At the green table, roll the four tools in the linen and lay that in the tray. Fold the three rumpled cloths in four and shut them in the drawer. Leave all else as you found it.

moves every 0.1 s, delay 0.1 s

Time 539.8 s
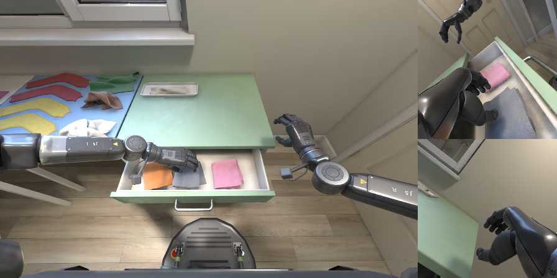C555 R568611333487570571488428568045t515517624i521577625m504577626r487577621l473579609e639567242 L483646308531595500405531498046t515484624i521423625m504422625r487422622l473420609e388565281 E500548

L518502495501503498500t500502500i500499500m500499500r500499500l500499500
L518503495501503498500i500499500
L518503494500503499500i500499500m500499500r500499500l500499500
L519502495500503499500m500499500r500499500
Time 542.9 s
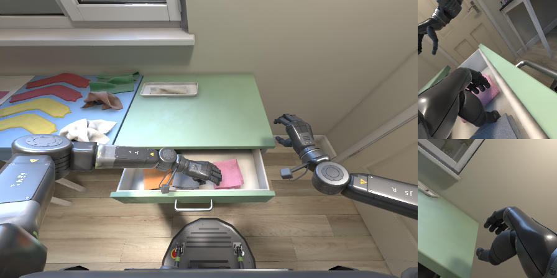C555 R568611333487570571488428568045t515517624i521577625m504577626r487577621l473579609e639567242 L505661300537593495408538513051t514486624i521419625m504419625r487419622l473416609e404583288 E500548

L496501496
L495501496t502504500
L496501497
L496501497t502505500
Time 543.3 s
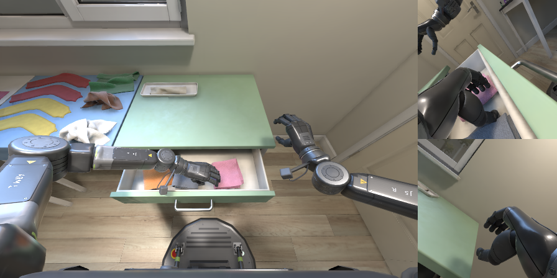C555 R568611333487569571488428568045t515517624i521577625m504577626r487577621l473579609e639567242 L503661299537593495408538514051t514485624i521419625m504419625r487419622l473416609e402583288 E500548

L496501497t502506500
L496502497
Lt502506501
hold
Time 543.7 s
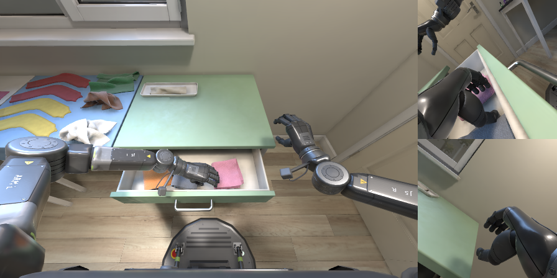C555 R568611333487569571488428568045t515517624i521577625m504577626r487577621l473579609e639567242 L502661299537593495408538514051t514485624i521419625m504419625r487419622l473416609e402583287 E500548

Lt503507501
Lt503508501
Lt503508500
L500497500t503509500
L501492500499500500500
L502485501499500499500t502508500
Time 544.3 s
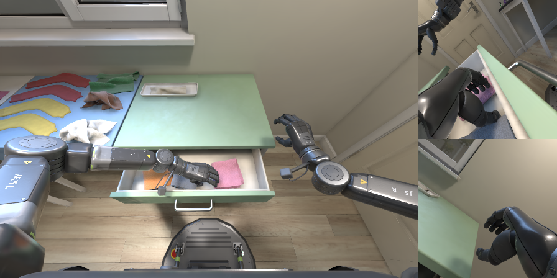C555 R568611333487570571488428568045t515517624i521577625m504577626r487577621l473579609e639567242 L503660299537593495408537513057t517491625i521419625m504419625r487419622l473416609e402581288 E500548

L502477502t500503500
L501471503499500498500t498496500
L500469503499500498500t498494500
L497470503499499498500
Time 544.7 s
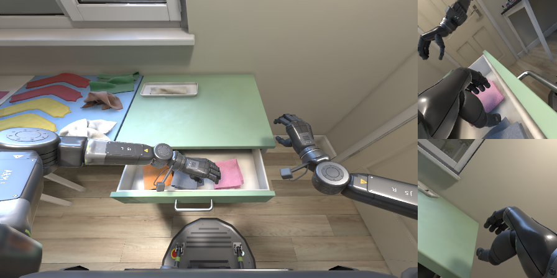C555 R568611333487569571488428568045t515517624i521577625m504577626r487577621l473579609e639567242 L503649300539592494409539513056t516491624i521419625m504419625r487419622l473416609e400575289 E500548

L492471504500498498500
L487474504500497497500
L482476504500495497500t500499500
L479479504499494497500
